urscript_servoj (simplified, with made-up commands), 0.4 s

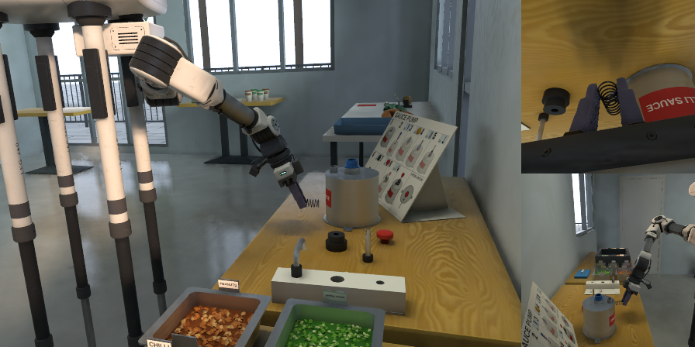R joints 85 104 -119 136 -128 49 -106, 619 -144 82, 41 -4 -91, 12 99 1, 22. Torso joints 672. Base. Camera 519 -1324 467, -1 97 -25, 100 0 -5
servoj([1.4761, 1.8172, -2.0789, 2.3656, -2.2404, 0.8538, -1.8579])
rq_move(203)
set_torso([0.672])
set_base([0.000, 0.000, 0.0000])

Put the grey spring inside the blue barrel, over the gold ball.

servoj([1.4740, 1.8507, -1.9658, 2.3115, -2.0663, 1.0003, -1.6840])
rq_move(208)
set_base([0.000, 0.000, -0.0003])
